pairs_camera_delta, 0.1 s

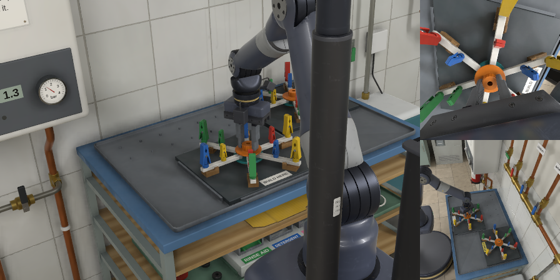R 100 10 1475, 6 89 46, 86 19 -48, 29. Base. Camera 772, -6 -88 -47

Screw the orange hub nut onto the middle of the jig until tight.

position x=+1 y=+1 z=+0 rotation rx=+0.6 ry=+9.7 rz=+5.1 grip=-29 | base forward=+0 left=+0 turn_left=+0.0
